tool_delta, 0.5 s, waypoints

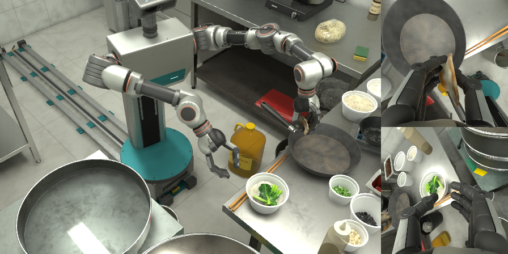R 130 953 794, 56 73 -40, -82 43 -37, 24, tips 0 -22 145, 23 20 147, 0 20 147, -23 20 147. L 437 999 1034, 14 98 -15, -98 12 -16, 3, tips 0 10 145, 23 -2 146, 0 -11 148, -23 -4 146. Base. Camera 1139, 0 69 72, 100 0 0

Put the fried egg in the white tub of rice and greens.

R500500500500500500501t500500500i500500500m500500500r500500500 L519522500499500504497t500495498i500501500m500506498r500501500 B500501519
